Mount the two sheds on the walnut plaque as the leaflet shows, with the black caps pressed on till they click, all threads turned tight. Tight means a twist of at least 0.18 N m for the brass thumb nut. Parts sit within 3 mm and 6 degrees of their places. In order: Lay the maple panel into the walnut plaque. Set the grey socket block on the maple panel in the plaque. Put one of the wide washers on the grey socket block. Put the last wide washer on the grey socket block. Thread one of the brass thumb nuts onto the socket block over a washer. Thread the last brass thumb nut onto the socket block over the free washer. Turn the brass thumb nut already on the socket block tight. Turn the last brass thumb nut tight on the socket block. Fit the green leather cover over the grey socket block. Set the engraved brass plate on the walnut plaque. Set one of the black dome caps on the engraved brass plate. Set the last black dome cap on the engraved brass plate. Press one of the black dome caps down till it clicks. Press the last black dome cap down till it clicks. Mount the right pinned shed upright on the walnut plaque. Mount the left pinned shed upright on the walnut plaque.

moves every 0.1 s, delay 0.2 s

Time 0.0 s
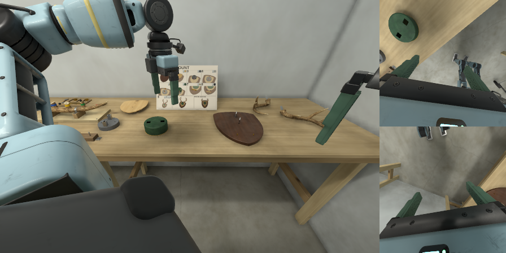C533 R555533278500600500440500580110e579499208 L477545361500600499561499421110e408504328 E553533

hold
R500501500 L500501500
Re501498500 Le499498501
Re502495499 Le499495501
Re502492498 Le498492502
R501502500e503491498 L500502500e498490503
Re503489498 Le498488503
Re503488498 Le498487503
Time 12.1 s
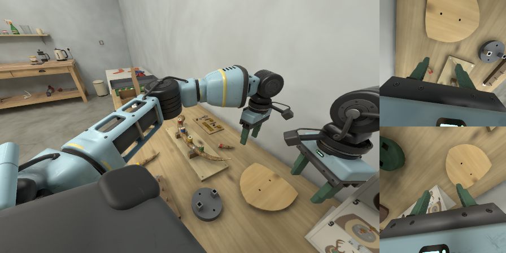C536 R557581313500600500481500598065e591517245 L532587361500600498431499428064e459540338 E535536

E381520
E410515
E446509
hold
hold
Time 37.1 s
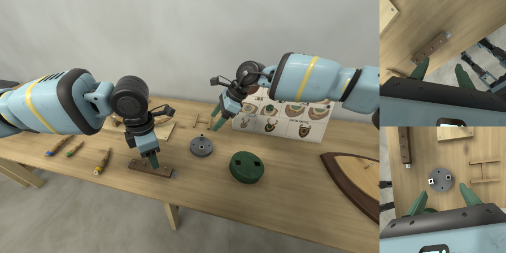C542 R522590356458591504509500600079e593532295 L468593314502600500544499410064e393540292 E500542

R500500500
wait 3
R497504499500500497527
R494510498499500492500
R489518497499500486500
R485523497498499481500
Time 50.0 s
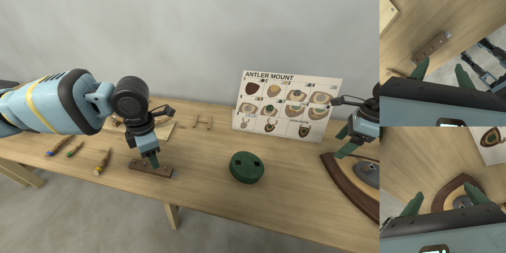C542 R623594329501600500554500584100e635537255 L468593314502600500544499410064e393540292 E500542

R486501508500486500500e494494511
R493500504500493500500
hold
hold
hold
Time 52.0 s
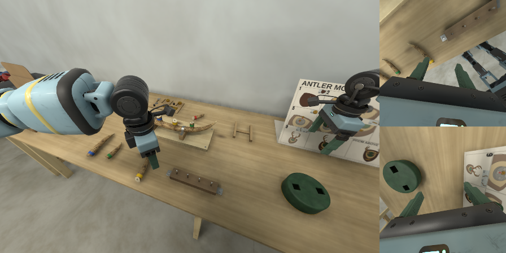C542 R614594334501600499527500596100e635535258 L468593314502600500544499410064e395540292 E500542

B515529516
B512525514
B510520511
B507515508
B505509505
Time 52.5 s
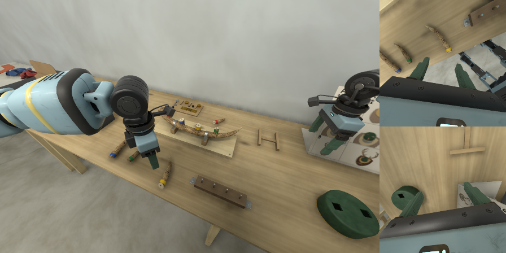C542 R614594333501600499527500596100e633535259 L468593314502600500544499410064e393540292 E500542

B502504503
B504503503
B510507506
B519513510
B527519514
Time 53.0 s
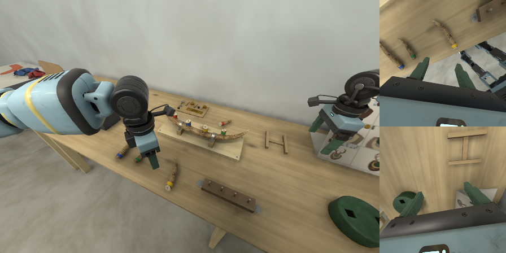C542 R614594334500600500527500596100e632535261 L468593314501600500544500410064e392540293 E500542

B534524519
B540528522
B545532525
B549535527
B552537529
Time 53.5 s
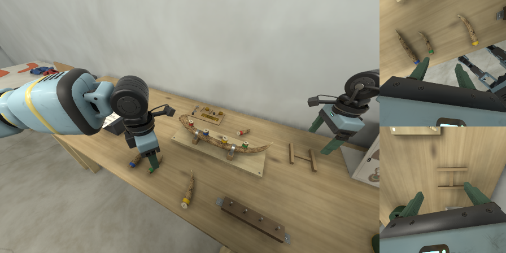C542 R614594334500600500527500596100e632535260 L468593314501600500544500410064e392540293 E500542

B554538530
B554538530
B553537530
B551536529
B547534526
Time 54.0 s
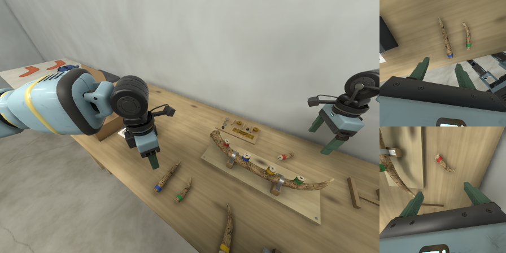C542 R614594334501600499527500596100e633535260 L468593314502600500544499410064e393540292 E500542

B543531524
B538526521
B532521517
B524516513
B516512509
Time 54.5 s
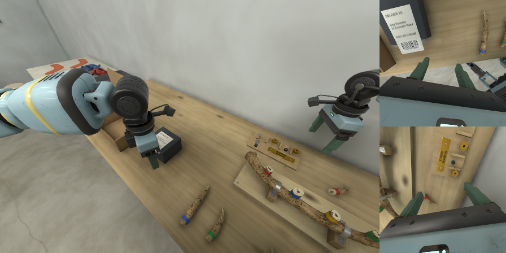C542 R614594333501600499527500596100e633534259 L468593314502600500544499410064e393540292 E500542

B508506505
hold
hold
hold
hold
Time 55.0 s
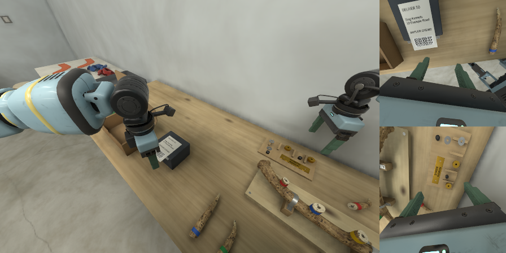C542 R614594334501600500527500596100e633535260 L468593314502600500544499410064e393540292 E500542

hold
hold
hold
R500500501500499500460
R498501505500496500460
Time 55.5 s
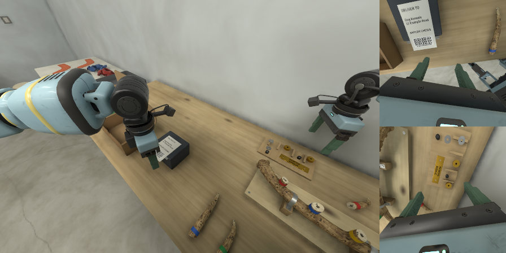C542 R614594334501600500527500596100e633535260 L468593314502600500544499410064e393540292 E500542

R495502510500491500460
R491504517500483500460
R488507524500475500460
R483511530500468500500
R480515531500465500500
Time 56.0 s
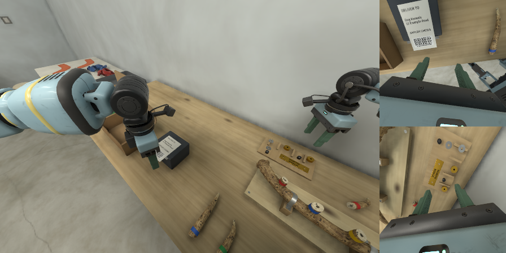C542 R611596341501600500502500600043e628535267 L468593314502600500544499410064e393540292 E500542

R477519529501463501500
R476521526501463501500e477508526
R478521521500467500500e478509523
R480519517500471500500e481509518
R485517510500479500500e487507512
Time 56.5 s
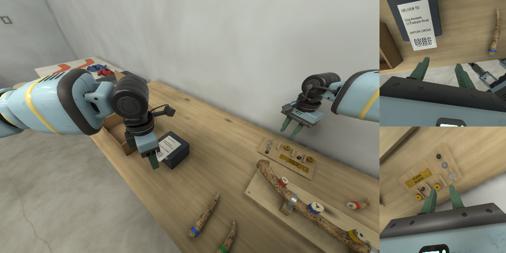C542 R599606355500600500441500581032e616539282 L468593314502600500544500410064e393540292 E500542

R491509506501487500500e493504506
R496505502501494500500
hold
hold
R500500500500500500500
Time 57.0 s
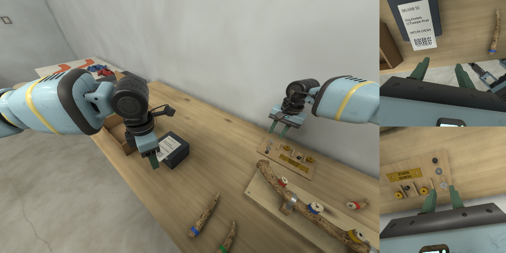C542 R595611359500600500425500566032e612542285 L468593314502600500544499410064e393540292 E500542

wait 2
R501504501
R502508502
R502514503
R502517504500501500500
R502520504
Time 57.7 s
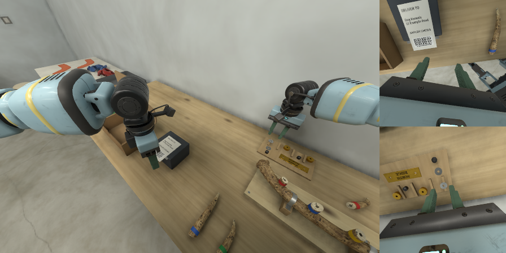C542 R595614359500600500425500566032e612543286 L468593314502600500544499410064e393540292 E500542

R502520503500501500500
R502517502
R501512501
R500508500
R500505500
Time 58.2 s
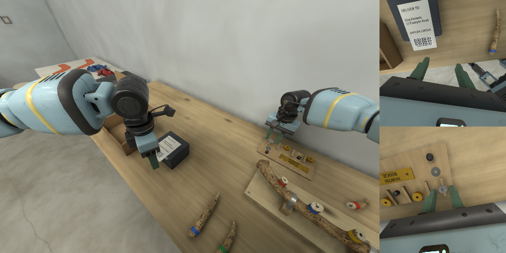C542 R596624361500600500426500567032e609549288 L468593314502600500544499410064e393540292 E500542

hold
hold
hold
R500500500500500500481 L496498505500498500468
L491495511500495500500
L483491519500490500500
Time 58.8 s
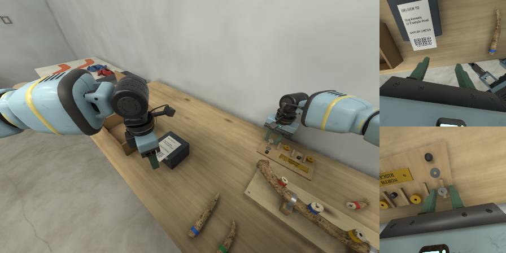C542 R596625361500600500426500567025e609549288 L468593315502600500545499411062e392540292 E500542

R500500500 L476489526500486500500
R500499500 L469488532500482500500
R500497500 L463489535500479500500
R500492500 L460493535500478500500
R500487499 L460498531500478501500
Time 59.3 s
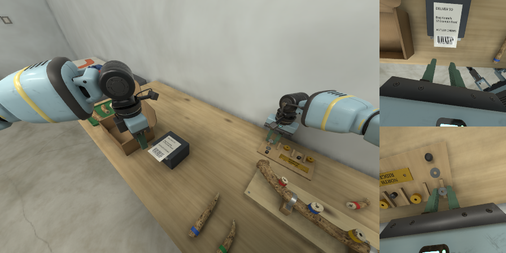C542 R596624361500600500426500567021e609549288 L454587329502600500568499426032e387539289 E500542

R497479497 L467502524500482501500e492499494
R494472494 L475502517500486500500
R488466488 L486501509501492500500
R483464482e512477488 L494501504501496500500
R477465477e511477488
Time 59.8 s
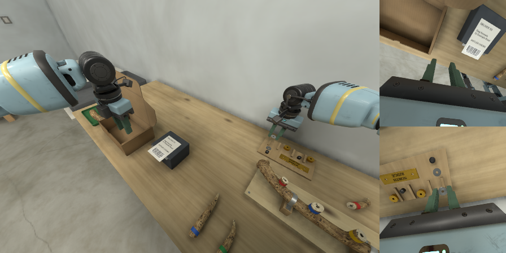C542 R592610357500600500426500567021e613542285 L438587341501600501587499450032e383539286 E500542

R474467474
R475472474 L500500500
R478477477
R484484483
R489491489
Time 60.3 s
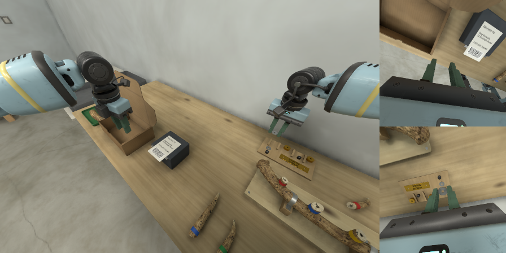C542 R581596345500600501426500567021e618533279 L438587341501600501587499450032e383539286 E500542

R495497495
R498499498
R500500500
hold
hold
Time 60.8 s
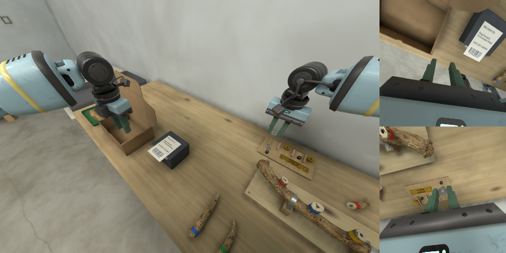C542 R578593342500600500426500567021e619532278 L438587341501600501587499450032e383539286 E500542

B499500496
B498500488
B498500479
B497500472
B496500464
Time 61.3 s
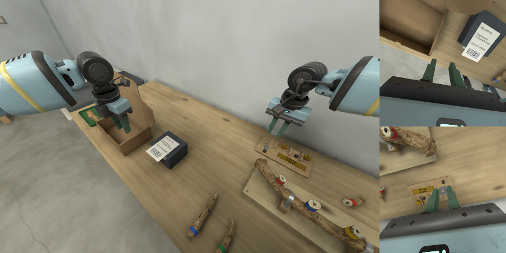C542 R578593342500600500426500567021e619532278 L438587341501600501587499450032e383539286 E500542

B495500456
B494501448
B493501442
B492501437
B492501432
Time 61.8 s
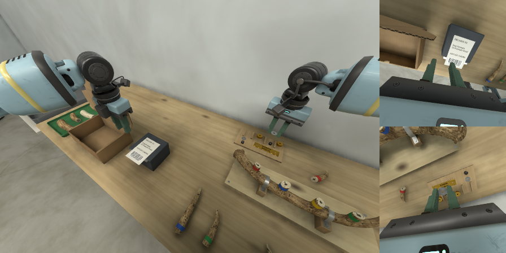C542 R578593342500600500426500567021e617532281 L438587341501600501587499450032e381539283 E500542

B492501427
B491501422
B491501420
B490501418
B490501417
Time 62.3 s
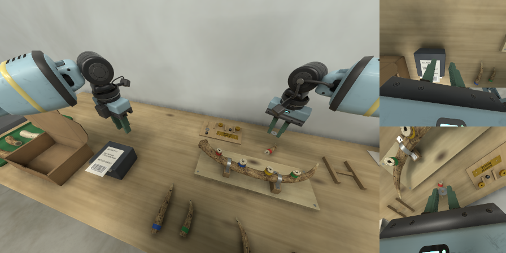C542 R578593342500600500426500567021e617532282 L438587341501600501587499450032e381539283 E500542

B490501416
B491501416
B491501418
B491501420
B491501423
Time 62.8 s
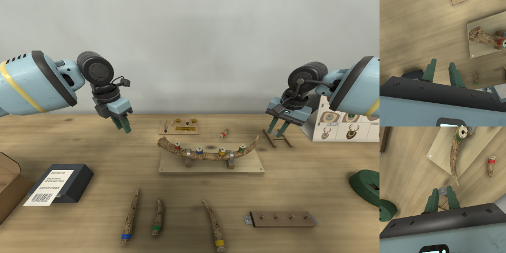C542 R578593342500600500426500567021e617532282 L438587341501600501587499450032e381539283 E500542

B492501428
B492501434
B493501438
B493500444
B494500451
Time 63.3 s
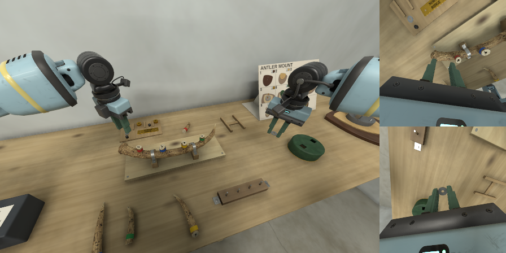C542 R578593342500600500426500567021e619532278 L438587341501600501587499450032e383539286 E500542

B495500458
B496501465
B497500474
B498500482
B499500490
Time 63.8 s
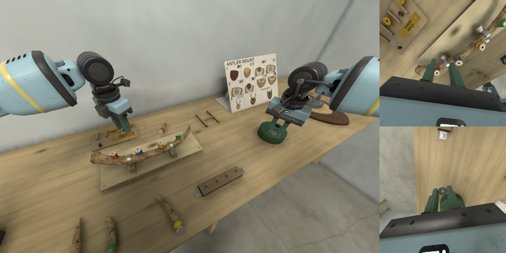C542 R578593342500600500426500567021e619532278 L438587341501600501587499450032e383539286 E500542

hold
hold
hold
hold
hold
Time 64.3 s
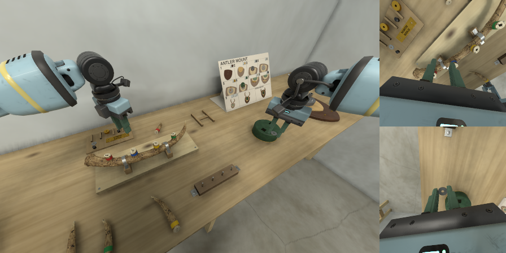C542 R578593342500600500426500567021e619532278 L438587341501600501587499450032e383539286 E500542

L494503502500497500500
L486506504500492500500
L476511508500487500500
L467516511500482500500
L458520514500477500500
L452522516500474500500
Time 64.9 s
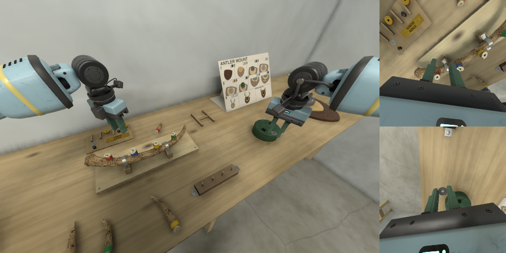C542 R578593342500600500426500567021e619532278 L429592344501600501594499467032e380541283 E500542

L450523517500473500500e491507492
L449523517499473501500
L450522517500473501500
L452522517500474500500
L456521515500477500500
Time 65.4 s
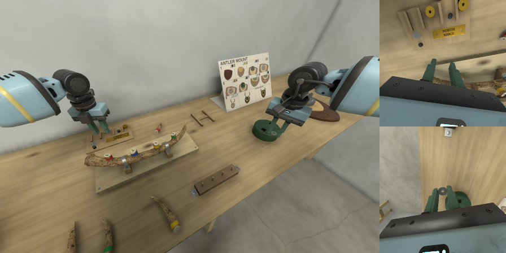C542 R578593342500600500426500567021e619532278 L402604353500600500599500516032e376546280 E500542

L463517513500481500500
L473512510500487501500
L483508506500492501500
L492504503501496500500
hold
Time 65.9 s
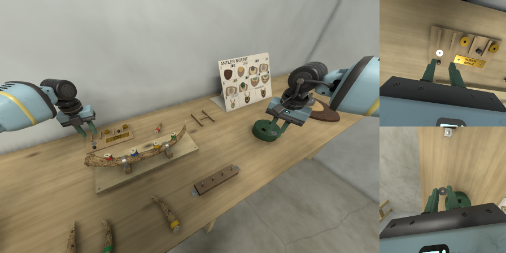C542 R578593342500600500426500567021e619532277 L385612359500600499589500545032e379551283 E500542

hold
hold
hold
L500504500
L499509499
L498515498499500500500e501503501
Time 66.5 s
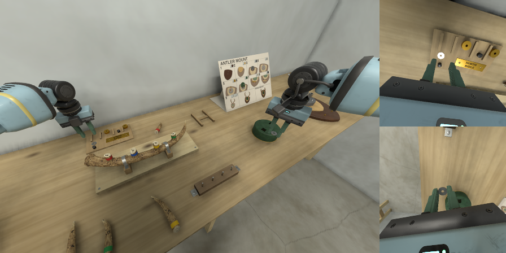C542 R578593342500600500426500567021e619532278 L384613360500600500589500547032e379551282 E500542

L497519498e502505501
L498521499e502508501
L499521499500499500500
L499518499
L499511500
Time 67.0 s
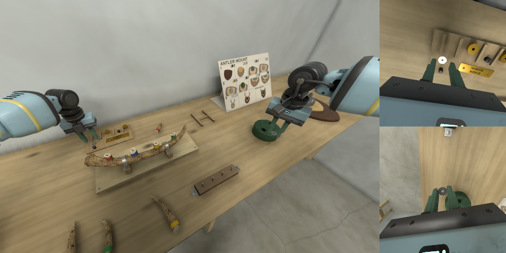C542 R578593342500600500426500567021e619532278 L383623359500600499588500547032e380555283 E500542

L500507500
L501505500
hold
L500502500
hold
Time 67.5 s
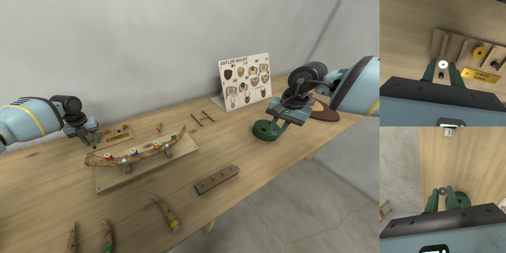C542 R578593342500600500426500567021e619532278 L383627359500600500588500547032e380557283 E500542

hold
L500502501500500500480
L500501501
L500500500500501500500
L500499500
hold
L500499500500500500491
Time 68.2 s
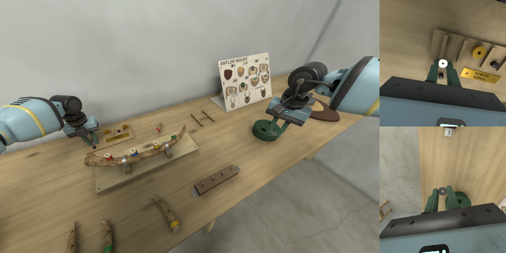C542 R578593342500600500426500567021e619532278 L383626359500600500588500547020e380556283 E500542

L500500500
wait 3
R494500499500501500500 L500498500
R485501498500503499500 L501496500
R473502497500506499500 L500490500501500499500
R463503496500508499500 L500485499
R453504495501509499500 L504477497
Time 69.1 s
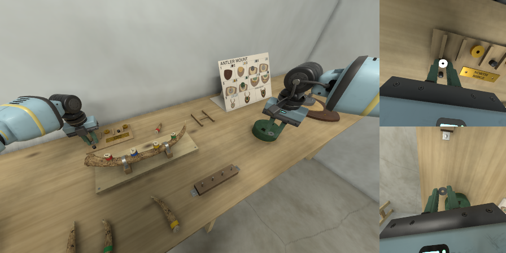C542 R572594342501600500429501570021e616531280 L383624359501600500589499547020e379556283 E500542

R448506495501510499500e473494520 L509471493
R449507495500511499500 L515466489
R454506496500510500500 L521466484e487482487
R465506497501507500500 L527467479
R476504498501505500500 L531468476
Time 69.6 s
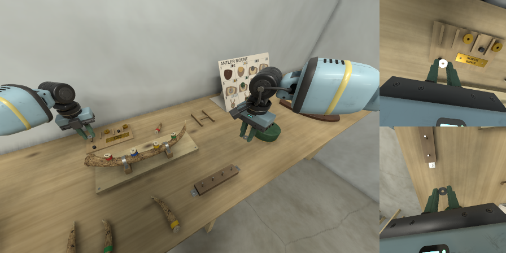C542 R544597339503600501444501583021e603529290 L391607353501600501588499547020e374548278 E500542

R487502499 L534471475
L535474474
L536478473
L537482472e497491495
R500500500 L535486474
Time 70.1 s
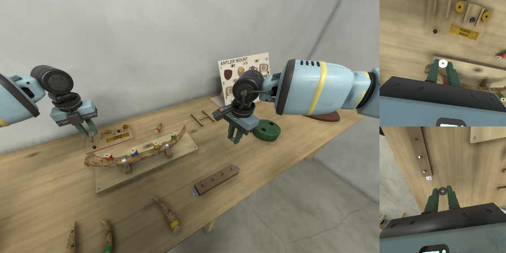C542 R539598339503600501447501585021e598529292 L407594340501600501588499547020e369543272 E500542

L530490477
L521496484
R500500501 L514498490
L507500495
hold
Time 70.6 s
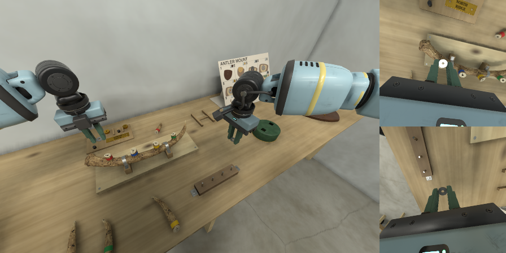C542 R539598339503600501447501585021e598530293 L420590330501600500588499547020e369541272 E500542

hold
hold
B500499500
B502497500
B504493499
B505489498
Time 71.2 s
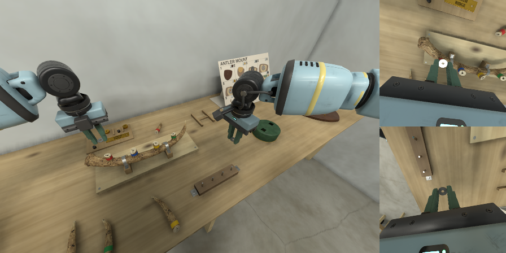C542 R540598339503600501447500585021e598530293 L421590330501600500588499547020e369541272 E500542

B507485497
B509482496
B511478496
B512475495
B513472495
